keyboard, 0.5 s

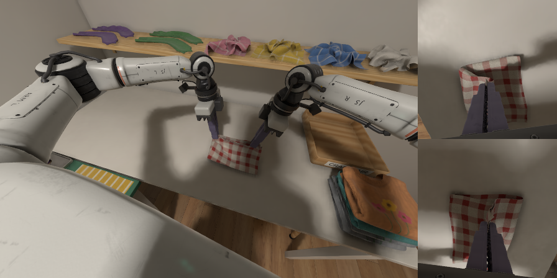R 172 411 332, -21 98 2, -29 -4 -96, 3. L 26 410 375, 18 98 -9, 30 3 95, 3. Base. Head 24 49. Camera 1285, 0 76 65, 100 0 0

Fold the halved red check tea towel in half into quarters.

R> d6 f23 w26 i1 z2 L> d6 f23 w23 i1 x3
